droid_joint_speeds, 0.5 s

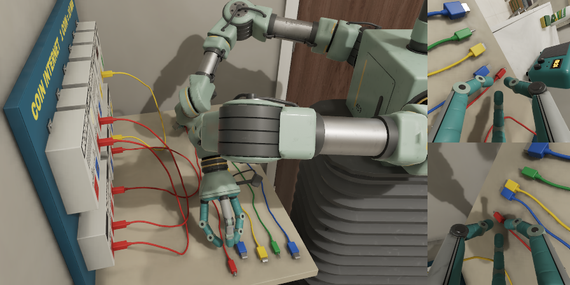R joints 101 19 -128 93 112 -114 6, 559 -274 892, 19 -68 -71, -19 68 -71, 23, tips 0 -20 146, 17 10 147, -17 10 147. L joints 102 13 -127 99 144 -124 47, 429 212 893, -18 68 -71, -18 69 70, 22, tips 0 19 147, 17 -10 146, -16 -10 146. Torso joints 340. Base. Camera 450 703 1504, 1 -81 -58, -100 -2 0

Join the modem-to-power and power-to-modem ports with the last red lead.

[-0.12, 0.09, 0.08, -0.07, -0.12, -0.02, -0.05, 0.84, 0.000, 0.000, 0.000, 0.000, 0.000, 0.000, 0.000, 0.000, 0.000, -0.04, 0.13, -0.03, 0.06, -0.10, 0.03, -0.01, 0.84, 0.000, 0.000, 0.000, 0.000, 0.000, 0.000, 0.000, 0.000, 0.000, 0.001, 0.000, 0.000, 0.000]
